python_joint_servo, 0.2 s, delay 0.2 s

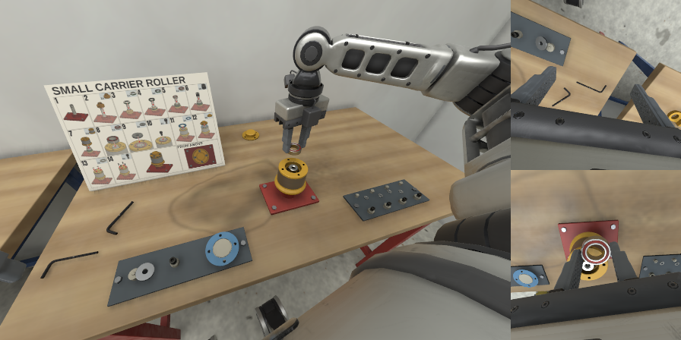R joints 106 66 -96 113 99 -95 47, 395 -295 151, 0 -1 -100, -1 -100 1, 41. L joints 126 72 -107 132 110 -96 59, 305 265 183, 0 0 -100, 0 100 0, 110. Torso joints 361. Base. Camera 113 -37 418, 64 -32 -70, -45 -89 0
right.servo_j([1.849, 1.157, -1.683, 1.967, 1.722, -1.666, 0.818])
right.gripper.move(0.041)
left.servo_j([2.200, 1.261, -1.865, 2.300, 1.914, -1.676, 1.030])
left.gripper.move(0.110)
torso.move(0.361)
base.move(0.000, 0.000, 0.000)

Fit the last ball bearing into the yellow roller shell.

right.servo_j([1.835, 1.131, -1.673, 2.034, 1.732, -1.647, 0.910])
right.gripper.move(0.031)
